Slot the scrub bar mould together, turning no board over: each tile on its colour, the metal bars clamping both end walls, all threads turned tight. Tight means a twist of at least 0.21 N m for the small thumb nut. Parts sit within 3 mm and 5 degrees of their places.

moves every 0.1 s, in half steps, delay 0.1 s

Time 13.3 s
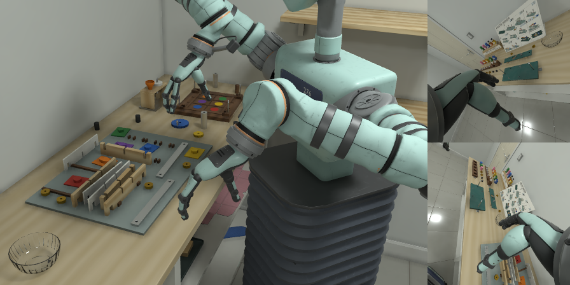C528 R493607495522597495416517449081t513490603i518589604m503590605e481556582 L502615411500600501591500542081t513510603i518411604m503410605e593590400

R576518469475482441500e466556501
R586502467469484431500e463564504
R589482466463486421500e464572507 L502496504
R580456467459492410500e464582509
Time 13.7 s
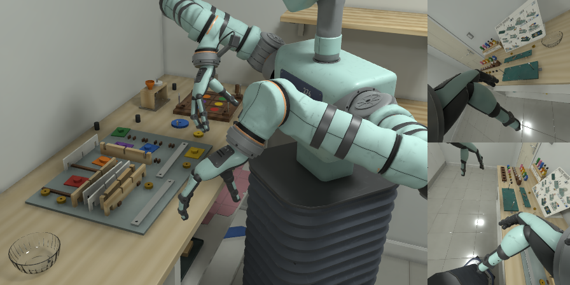C528 R512608487567572481438541433081t513490603i518589604m503590605e474569582 L502615411500600501591500542081t513510603i518411604m503410605e593590400

R562428471454502401500e466596514
R529402474450512393500e471602520
R484386482450524387500e477612525
R431380493452536381500e485618531
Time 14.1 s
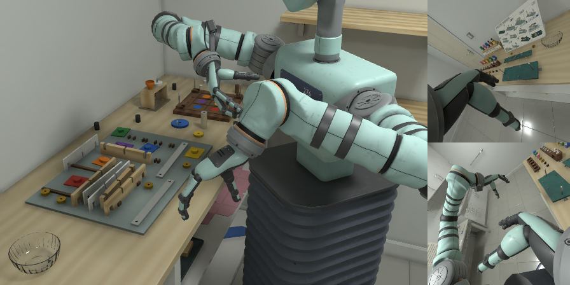C528 R519585479592494461469550419081t513490603i518589604m503590605e468590586 L502615411500600501591500542081t513510603i518411604m503410605e593590400

R376396507456546377500e494620539
R321430525464556373500
R279480548471566371500e518626545
R259542572479574370500e529624550
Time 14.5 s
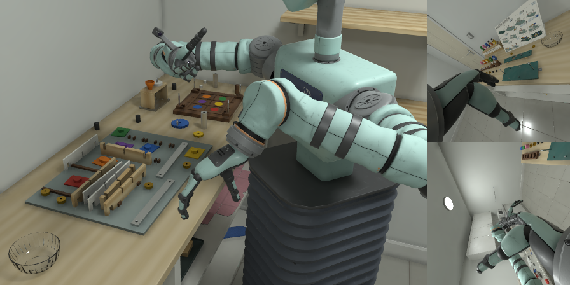C528 R488568482539424448481549415081t513490603i518589604m503590605e468608593 L502615411500600501591500542081t513510603i518411604m503410605e593590400

R263608599492576373500e540616553
R291666624503576376500e550608556
R332712650510574377500e562600557
R381738676511570372500e574588568
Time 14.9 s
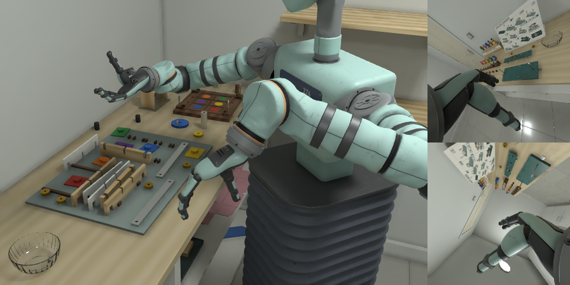C528 R431603510427444461490565425081t513490603i518589604m503590605e480637609 L502615411500600501591500542081t513510603i518411604m503410605e593590400

R425738701492564367500e584568578
R461706713462566369500e587544586
R493664713440574380500
R518626700436580394500
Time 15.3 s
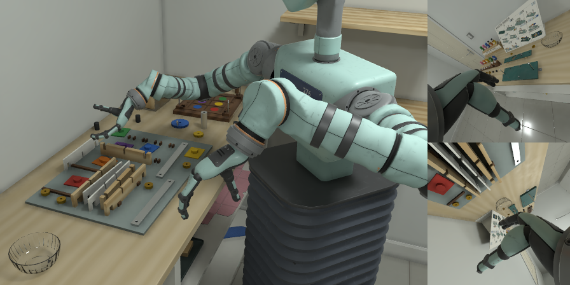C528 R420651556405531507508544410081t513490603i518589604m503590605e499647629 L502615411500600501591500542081t513510603i518411604m503410605e593590400

R537594679439582407500
R551564657442580419500
R554538634447576432500
R554518611454568442500
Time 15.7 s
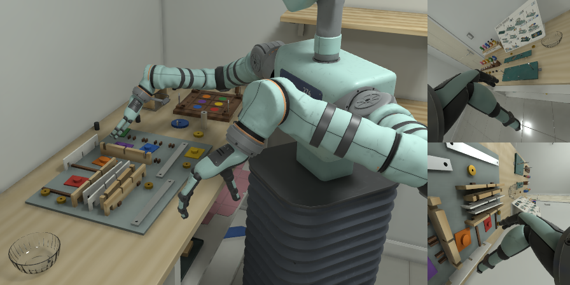C528 R431669592454586522467507406081t513490603i518589604m503590605e516643644 L502615411500600500591500542081t513510603i518411604m503410605e593591400

R549502591459560452500
R543492574466554460500
R536486557472544467500
R527484543477534474500
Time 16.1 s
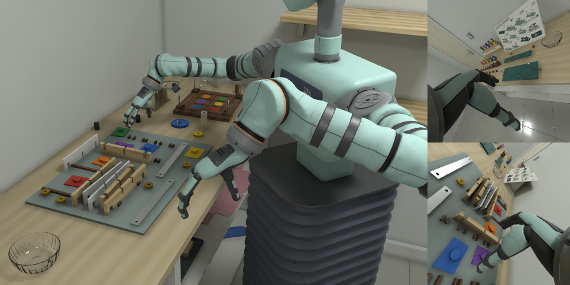C528 R442669608490599508434499425081t513490603i518589604m503590605e526636652 L502615411500600500591500542081t513510603i518411604m503410605e592591400

R520486529484526482500
R513490519492516488500
R507494508497506495500
hold
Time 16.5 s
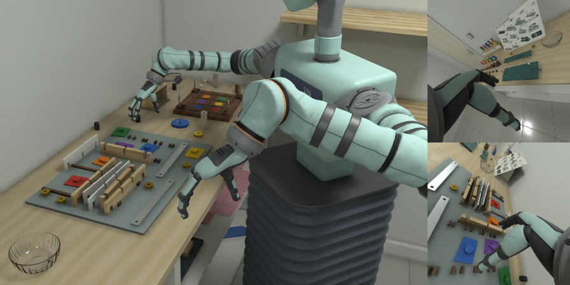C528 R445667612500600500424500435081t513490603i518589604m503590605e529633654 L502615411500600500591500542081t513510603i518411604m503410605e592591400

R503496500
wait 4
R503494500
hold
hold
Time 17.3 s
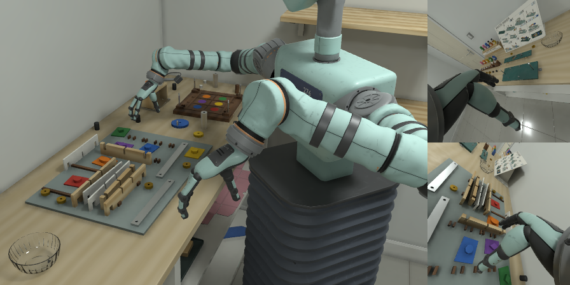C528 R445667612500600500424500435081t513490603i518589604m503590605e529632654 L502615411500600500591500542081t513510603i518411604m503410605e592591400

hold
R503484500t500505501i500495501m500494500
R504480498t500511501i500489501m500489500
R503510497t500511501i500488501m500488500
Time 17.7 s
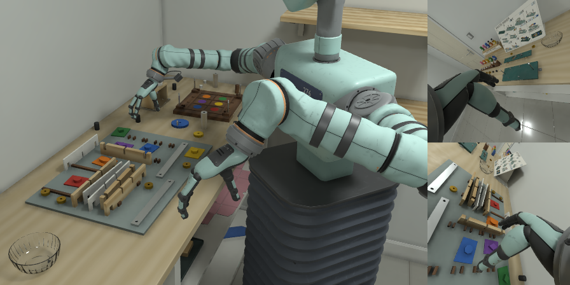C528 R445665612500600500424500435077t513494604i518583605m503584605e529631654 L502615411500600500591500542081t513510603i518411604m503410605e592591400

R502548494t500512500i500489500m500488500
R501572496t500506500i500498500m500497500e506552479
R501580498t500511500i500494500m500496500
R501564498t500502500i500499500
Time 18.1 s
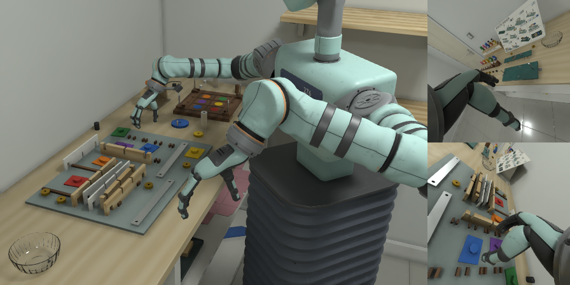C528 R445679611500600500424500435056t513506605i518574606m504575605e530640650 L502615411500600500591500542081t513510603i518411604m503410605e592591400

R503542500t500503500i500497500m500495500
R503520500t500507500i500496500m500497500
Rt501522497i500487499m500493499
R503496500t500500499i500500499m500499500
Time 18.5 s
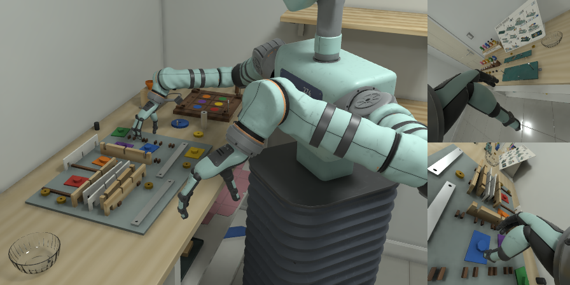C528 R445686611500600500424500435046t513512605i518570606m504571605e531644649 L502615411500600500591500542081t513510603i518411604m503410605e592591400

Rt500493500i500502500
Rm500501500
hold
hold
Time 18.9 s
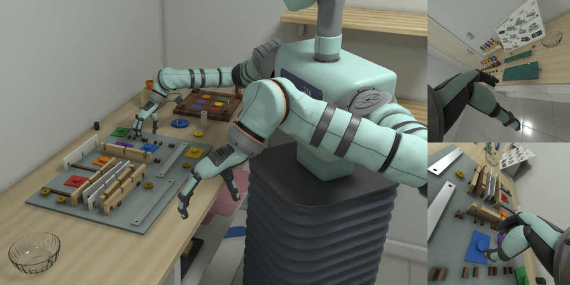C528 R445686611500600500424500435047t513510604i518570605m504569605e531644649 L502615411500600500591500542081t513510603i518411604m503410605e592591400

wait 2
R502514501t500505500i500495500m500495500
R502534501
R503542500t500501500i500499500m500500501
R503542500t500509499i500495499m500498500
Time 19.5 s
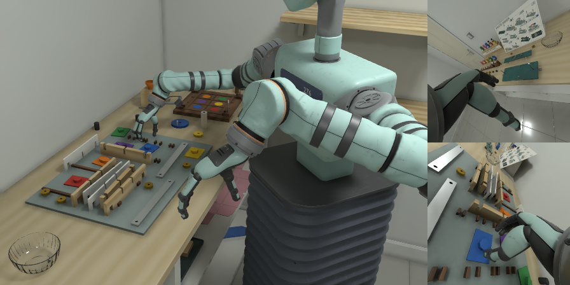C528 R445691611500600500424500435040t513512605i518566606m504565605e532647647 L502615411500600500591500542081t513510603i518411604m503410605e592591400

R501532498t500501500i500499500m500499500
R503522500t500506499i500495499m500497499
R502508501t500498500i500501500m500499500
hold
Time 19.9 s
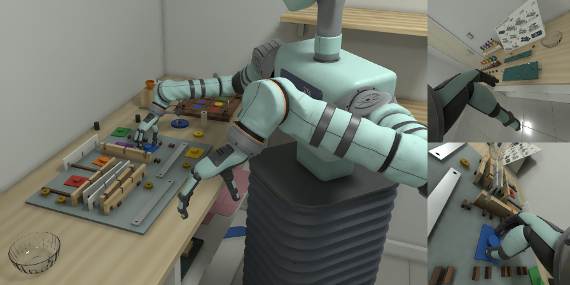C528 R445698611500600500424500435034t513517604i518563605m504564605e532650645 L502615411500600500591500542081t513510603i518411604m503410605e592591400

Rm500501500
hold
Rt500502500i500498500m500497500
R503498500t500505500i500496500m500496500
Ri500496500m500496500
Rt500504500i500496500m500495500
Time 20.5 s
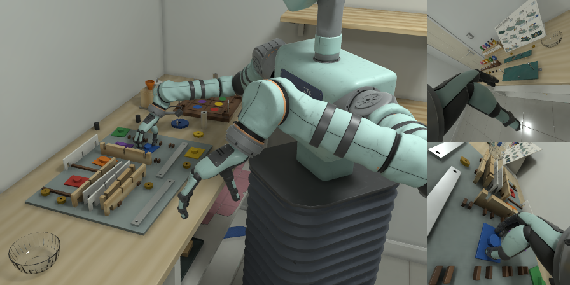C528 R445698611500600500424500435032t513517604i518562605m504562605e532650645 L502615411500600500591500542081t513510603i518411604m503410605e592591400

Rt500503500i500496500m500496500
Rt500503500i500496500m500496500
Rt500503500i500496500m500496500
Rt500503500i500496500m500496500
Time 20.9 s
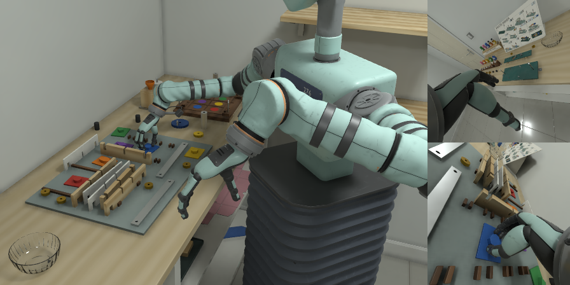C528 R445698611500600500424500435023t513521604i518557605m504557605e532650645 L502615411500600500591500542081t513510603i518411604m503410605e592591400

Rt500501500i500496500m500496500
Rt499500500i500501500m499500500
Rt500505499i500498499m500500499
Rt500510498i500495499m500499499
Rt501513497i500493498m500497499
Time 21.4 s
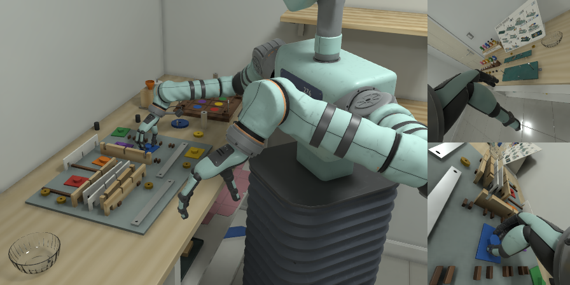C528 R445698611500600500424500435022t513521604i518556605m503555605e532650645 L502615411500600500591500542081t513510603i518411604m503410605e592591400

Rm500496499
Ri499492498m500495499
hold
hold
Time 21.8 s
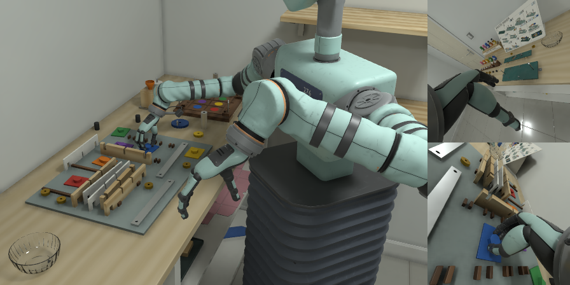C528 R445698611500600500424500435019t513523604i518555605m503554605e532650645 L502615411500600500591500542081t513510603i518411604m503410605e592591400

R502480501
R503464505500502500500e501488508
R512456523500510500500
R523458544500520500500
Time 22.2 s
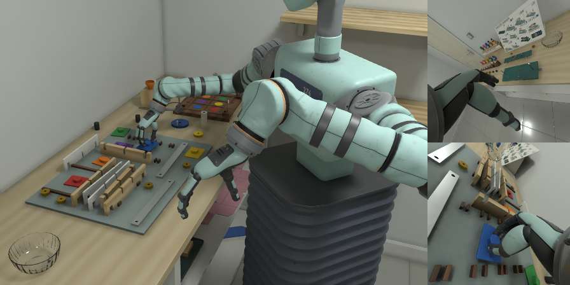C528 R446692613500600500422500437019t513523604i517555605m503554605e534647647 L502615411500600500591500542081t513510603i518411604m503410605e592590400

R532472565500530500500
R536486576500534500500
R537494579500534500500
R537496579500536500500e556498504
